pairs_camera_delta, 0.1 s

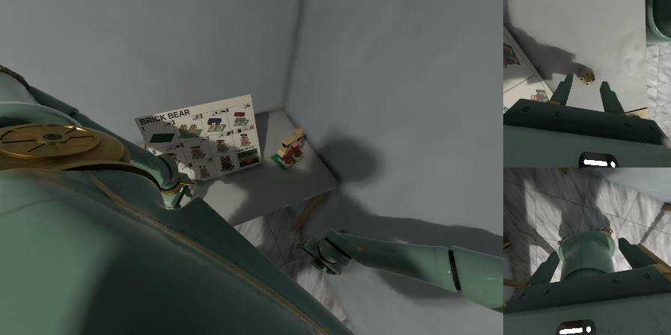R 224 327 605, 0 58 81, 77 53 -37, 110. L -245 128 618, 0 58 82, -22 79 -56, 51. Base. Head 40 54. Camera 1390, 0 -58 -81

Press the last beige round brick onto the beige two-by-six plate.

R: position x=+0 y=+0 z=+0 | L: position x=-1 y=+5 z=+7 rotation rx=+0.0 ry=+0.5 rz=+1.5 | head pan=-0.1 tilt=+0.0
